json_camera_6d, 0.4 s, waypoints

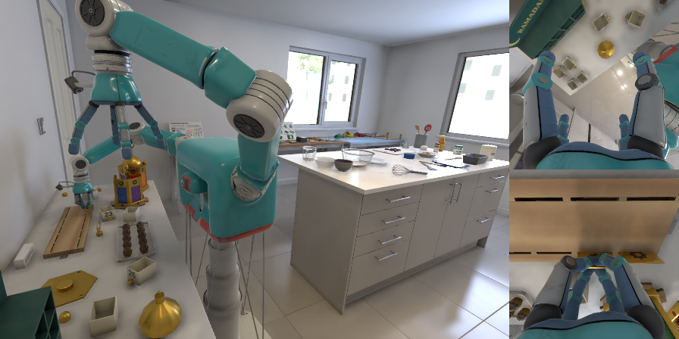R -805 175 1208, -3 96 27, 31 -24 92, 1, tips 0 -7 122, 8 0 123, 0 7 122, -7 0 123. L -250 -45 476, -4 96 27, -55 -24 80, 126, tips 0 73 123, 73 0 123, 0 -73 123, -73 0 123. Base. Camera 577, 4 -96 -27
{"right": {"position": [-0.805, 0.175, 1.208], "rotation": [-0.950, -0.114, 0.289, 0.309, -0.242, 0.920], "gripper": 0.001, "thumb": [0.000, -0.007, 0.122], "index": [0.008, 0.000, 0.123], "middle": [0.000, 0.007, 0.122], "ring": [-0.007, 0.000, 0.123]}, "left": {"position": [-0.250, -0.045, 0.476], "rotation": [-0.833, 0.114, -0.542, -0.552, -0.243, 0.797], "gripper": 0.126, "thumb": [0.000, 0.073, 0.123], "index": [0.073, 0.000, 0.123], "middle": [0.000, -0.073, 0.123], "ring": [-0.073, 0.000, 0.123]}, "base": [0.000, 0.000, 0.000]}

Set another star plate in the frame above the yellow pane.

{"right": {"position": [-0.796, 0.107, 1.212], "rotation": [-0.886, -0.138, 0.442, 0.462, -0.214, 0.860], "gripper": 0.000, "thumb": [0.000, 0.012, 0.108], "index": [-0.022, 0.000, 0.099], "middle": [0.000, -0.020, 0.100], "ring": [0.022, 0.000, 0.099]}, "left": {"position": [-0.250, -0.045, 0.476], "rotation": [-0.833, 0.113, -0.542, -0.552, -0.243, 0.797], "gripper": 0.126, "thumb": [0.000, 0.073, 0.123], "index": [0.073, 0.000, 0.123], "middle": [0.000, -0.073, 0.123], "ring": [-0.073, 0.000, 0.123]}, "base": [0.000, 0.000, 0.000]}
